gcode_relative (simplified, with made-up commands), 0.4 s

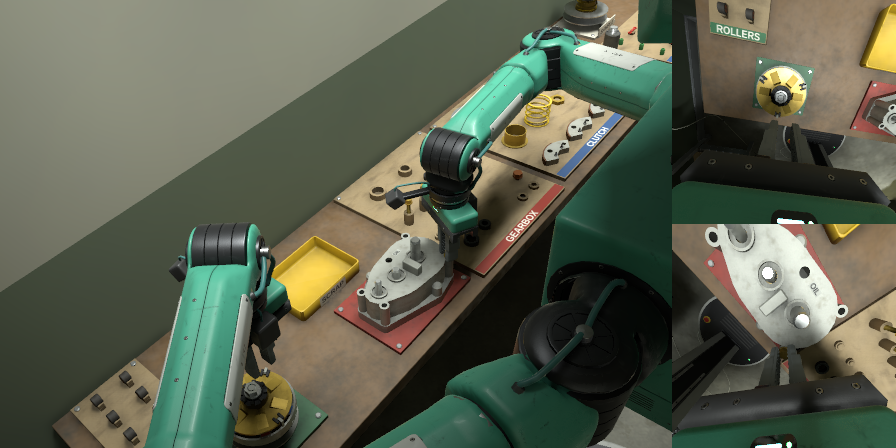R 404 -44 79, -1 0 -100, 89 -47 -1, 12. L 438 359 175, 0 0 -100, -1 -100 0, 19. Base. Camera -32 628 880, 54 -51 -67, -75 -66 -10

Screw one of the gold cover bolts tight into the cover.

T1 G91 G1 X0.1 Y0.1 Z-1.4 A-0.1 B-0.1 C-48.4 S0.5
T2 G91 G1 X-0.3 Y-0.1 Z-0.2
